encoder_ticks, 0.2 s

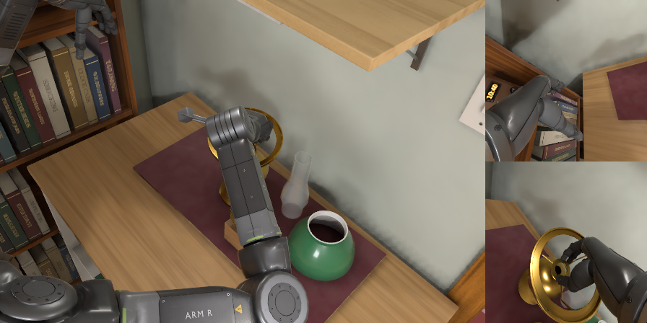R joints 60 49 -40 103 41 -76 37, 598 -281 181, 19 0 -98, 98 0 19, 34, tips 15 22 125, 24 69 125, 5 72 126, -10 43 57, -22 42 51. L joints 86 5 -30 80 26 -115 32, 598 83 351, 0 0 -100, -100 0 0, 96, tips 15 12 123, 21 -106 124, 4 -106 125, -13 -107 122, -28 -104 102. Torso joints 229. Base. Camera -61 -502 850, 66 22 -72, 38 -92 5
2736,2601,1591,3223,2520,1179,2469,34,15,22,125,24,69,125,5,72,126,-10,43,57,-22,42,51,3027,2103,1703,2956,2345,738,2412,96,15,12,123,21,-106,124,4,-106,125,-13,-107,122,-28,-104,102,229,0,0,2048

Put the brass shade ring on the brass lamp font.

2735,2597,1587,3221,2508,1178,2473,19,20,65,107,21,49,118,5,50,117,-10,43,57,-22,42,51,3027,2104,1703,2956,2345,738,2412,96,15,12,123,21,-106,124,4,-106,125,-13,-107,122,-28,-104,102,229,0,0,2048
